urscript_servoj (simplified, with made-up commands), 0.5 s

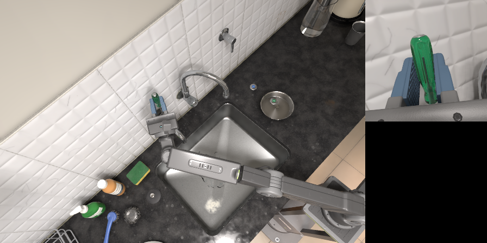R joints -34 65 16 72 -63 -88, 675 244 1251, 81 -48 33, -49 -87 -4, 21. Camera 290 356 1914, 37 -17 -91, -67 -73 -14
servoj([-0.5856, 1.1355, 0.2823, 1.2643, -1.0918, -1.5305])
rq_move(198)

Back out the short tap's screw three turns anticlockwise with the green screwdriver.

servoj([-0.5865, 1.1568, 0.2772, 1.2559, -1.1051, -1.5158])
rq_move(255)
